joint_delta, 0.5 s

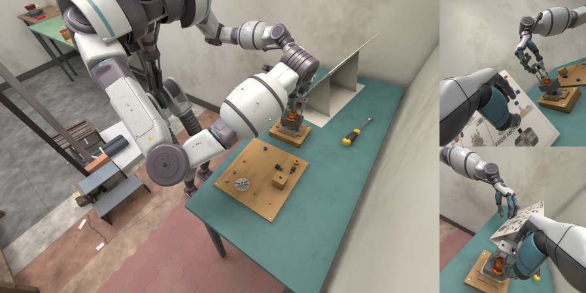R joints 74 18 -60 104 75 -72 -17, 572 187 1000, -6 9 -99, 1 100 9, 37, tips 21 18 153, 21 97 155, 8 56 78. L joints -15 40 29 126 95 -37 -48, 498 394 958, 53 -31 -79, -67 41 -61, 40, tips 21 -28 153, 30 -89 155, 6 -89 154. Torso joints 507. Base. Camera 802 -479 1524, -48 45 -76, 78 62 -12

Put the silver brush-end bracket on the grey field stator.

R502497495494502493497485t501519497i502480497m500500500 L500500500500500500500501t500500500i500500500m500500500
